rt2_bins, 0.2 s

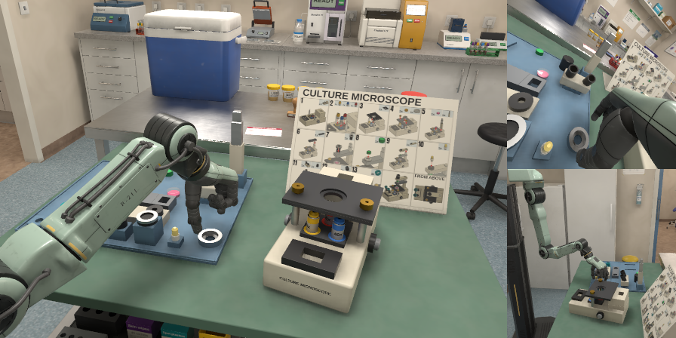R 498 -291 74, 0 0 -100, 85 -53 0, 42, tips 19 14 148, 19 99 150, 8 53 89, -14 48 80. Camera -233 -367 561, 89 -2 -45, -1 -100 3

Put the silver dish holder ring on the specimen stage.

0 128 128 126 128 128 128 160 128 128 128 128 128 128 128 128 128 128 128 128
